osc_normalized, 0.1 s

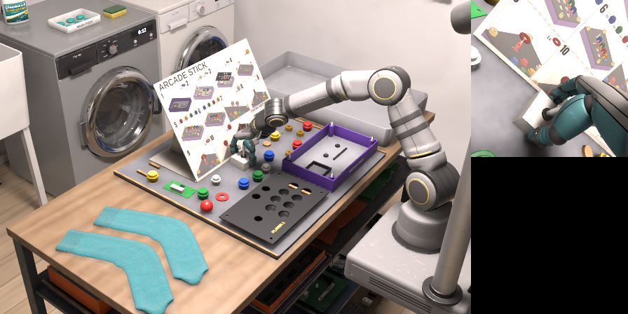R 603 46 38, 0 0 -100, 100 -9 0, 48, tips 13 9 105, 17 69 105, 4 69 105. Base. Camera -285 1227 1023, 51 -66 -55, -79 -62 1

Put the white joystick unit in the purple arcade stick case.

[0.000, 0.000, 0.000, 0.000, 0.000, 0.000, 0.18, 0.000, 0.000, 0.000, 0.000, 0.000, 0.000, 0.000, 0.000, 0.000, 0.000, 0.000, 0.000]
